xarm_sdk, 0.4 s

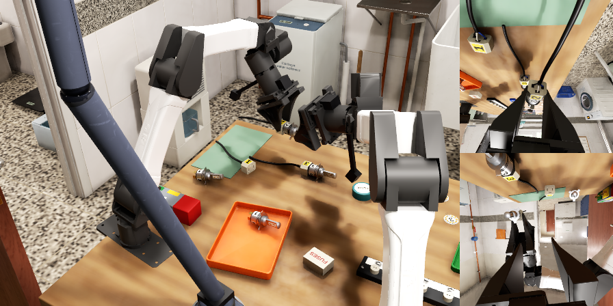R 432 114 154, 10 95 -31, -99 5 -15, 54. L 503 236 96, 8 -53 -84, 99 -3 11, 31. Camera -392 -417 779, 60 56 -57, 66 -75 -5
right.set_servo_cartesian([431.6, 114.3, 154.0, -154.0, 69.8, -68.5])
right.set_gripper_position(616)
left.set_servo_cartesian([502.6, 235.8, 96.5, 172.3, 31.9, 84.2])
left.set_gripper_position(356)

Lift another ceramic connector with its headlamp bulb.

right.set_servo_cartesian([431.7, 132.4, 150.8, -154.6, 69.7, -69.0])
right.set_gripper_position(614)
left.set_servo_cartesian([447.6, 228.4, 134.3, 170.4, 31.3, 82.5])
left.set_gripper_position(242)
